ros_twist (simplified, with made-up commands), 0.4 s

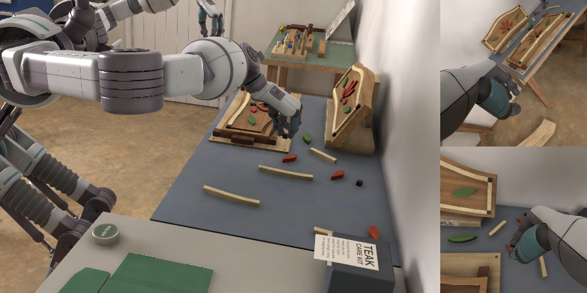R 790 -60 85, 15 30 -94, 90 -44 0, 0, tips 22 43 154, 24 72 156, 9 54 84. L 453 682 175, 0 0 -100, -86 51 0, 19, tips 21 -38 154, 34 -77 155, 9 -77 155. Camera 721 -1272 609, -9 89 -44, 99 13 6

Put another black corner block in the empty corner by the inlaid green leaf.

right_twist: {linear: {x: -0.136, y: 0.172, z: -0.019}, angular: {x: -0.01, y: 0.01, z: 0.61}}
right_gripper: {position: 0.000}
right_thumb: {thumb_x: 0.000, thumb_y: 0.000, thumb_z: 0.000}
right_index: {index_x: 0.000, index_y: 0.000, index_z: 0.000}
right_middle: {middle_x: 0.000, middle_y: 0.000, middle_z: 0.000}
left_twist: {linear: {x: 0.000, y: 0.000, z: 0.000}, angular: {x: 0.00, y: 0.00, z: 0.00}}
left_gripper: {position: 0.019}
left_thumb: {thumb_x: 0.000, thumb_y: 0.000, thumb_z: 0.000}
left_index: {index_x: 0.000, index_y: 0.000, index_z: 0.000}
left_middle: {middle_x: 0.000, middle_y: 0.000, middle_z: 0.000}
